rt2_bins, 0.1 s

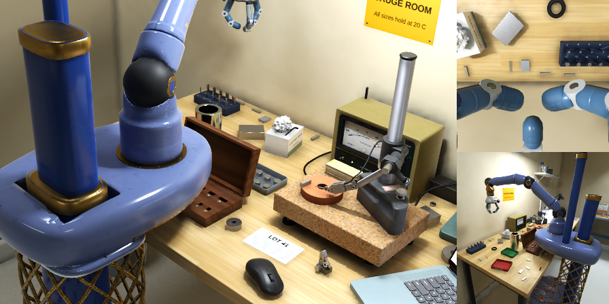R 600 224 317, 0 0 -100, 51 86 0, 19, tips 0 -17 133, 15 9 133, -16 9 132. Base. Camera -783 -1034 942, 64 60 -48, 70 -72 3

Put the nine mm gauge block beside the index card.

0 128 128 128 128 128 128 220 128 128 128 128 128 128 128 128 128 135 129 128
